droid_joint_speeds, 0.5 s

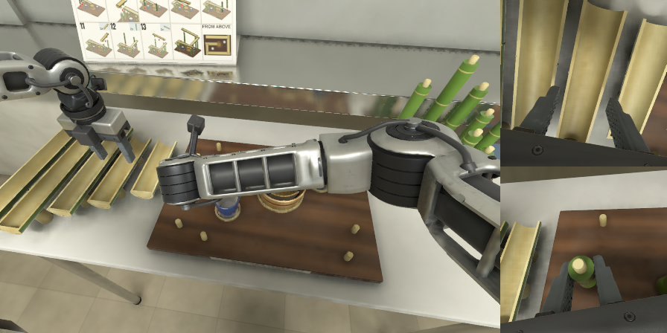R joints 70 -11 -104 81 -156 76 94, 449 172 79, 70 18 -70, 25 -97 0, 25. L joints 92 64 -113 93 -90 69 29, 442 368 86, 0 0 -100, -1 -100 0, 58. Torso joints 446. Base. Head 8 52. Camera 115 10 512, 62 8 -78, 14 -99 0

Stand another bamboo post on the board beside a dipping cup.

[-0.01, 0.00, -0.01, -0.01, -0.01, -0.01, 0.00, 0.81, -0.05, -0.01, -0.01, -0.01, -0.02, -0.06, 0.00, 0.47, 0.000, 0.000, 0.000, 0.000, 0.00, 0.00]
